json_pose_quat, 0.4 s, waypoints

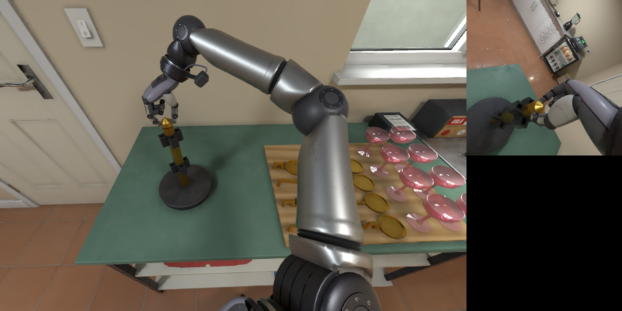R 532 -144 297, 0 0 -100, 29 96 0, 13, tips 12 20 105, 13 55 105, 5 37 64, -8 34 56. Base. Head -37 46. Camera 116 -50 576, 56 -41 -72, -60 -80 0
{"arm": {"position": [0.532, -0.144, 0.297], "rotation": [0.001, 0.149, 0.989, 0.000], "gripper": 0.013, "thumb": [0.012, 0.020, 0.105], "index": [0.013, 0.055, 0.105], "middle": [0.005, 0.037, 0.064], "ring": [-0.008, 0.034, 0.056]}, "base": [0.000, 0.000, 0.000], "head": [-0.641, 0.802]}

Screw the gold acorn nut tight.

{"arm": {"position": [0.532, -0.144, 0.298], "gripper": 0.019, "thumb": [0.009, 0.017, 0.105], "index": [0.016, 0.059, 0.105], "middle": [0.005, 0.037, 0.063]}}
